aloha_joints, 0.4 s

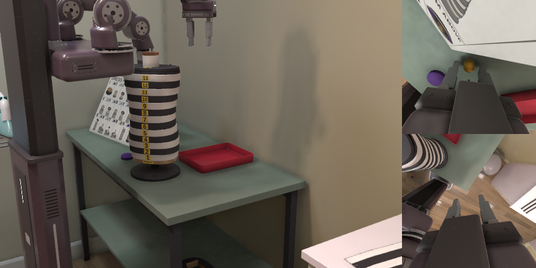R joints 23 -12 28 119 0 44 -61, 301 -290 1226, 1 0 -100, 61 -79 0, 45. L joints 2 80 37 63 -6 1 61, 376 199 751, -1 0 -100, 84 -55 -1, 48. Torso joints 897. Base. Camera -551 -1479 1366, 56 78 -28, 81 -59 -1
[0.032, 1.390, 0.654, 1.091, -0.106, 0.018, 1.063, 0.51, 0.400, -0.215, 0.491, 2.085, 0.001, 0.774, -1.061, 0.48, 0.897, 0.000, 0.000, 0.000]

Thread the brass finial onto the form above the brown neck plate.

[0.034, 1.422, 0.726, 0.950, 0.032, 0.049, 0.923, 0.08, 0.399, -0.212, 0.497, 2.086, 0.000, 0.764, -1.061, 0.48, 0.899, 0.000, 0.000, 0.000]
